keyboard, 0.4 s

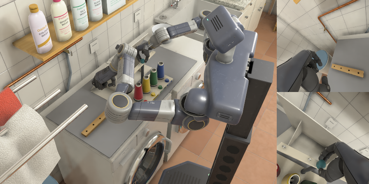R 26 1006 1303, 0 100 -1, -78 0 62, 20, tips 9 30 123, 24 63 125, 6 66 125, -10 43 56, -22 42 51. L -162 929 985, 0 100 0, 99 0 16, 18, tips 17 -24 107, 17 -70 108, 6 -43 74, -10 -40 66, -21 -39 60. Base. Camera 1229, 0 70 72, 100 0 0

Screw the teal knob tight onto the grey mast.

R> r1 e3 x15 thumb 3 1 0
